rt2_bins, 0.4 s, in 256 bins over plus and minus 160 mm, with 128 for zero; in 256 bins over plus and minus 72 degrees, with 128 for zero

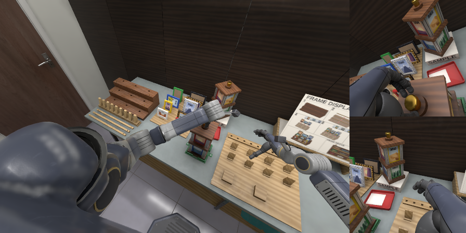R 584 -118 287, -1 58 -81, 100 2 0, 96, tips 15 -31 112, 21 124 112, 4 125 113, -13 125 109, -29 120 90. L 585 126 302, 1 -1 -100, -89 -45 0, 33, tips 15 -23 125, 24 -71 126, 6 -71 126, -10 -40 66, -21 -39 59. Base. Head 30 48. Camera 102 39 874, 57 33 -75, 50 -87 0

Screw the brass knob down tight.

0 128 127 128 128 128 128 0 128 128 128 128 128 128 128 128 128 128 128 128 128 128 128 128 127 129 128 128 165 202 129 122 126 127 132 127 128 131 126 128 128 127 128 128 128 128 128 128 128 128
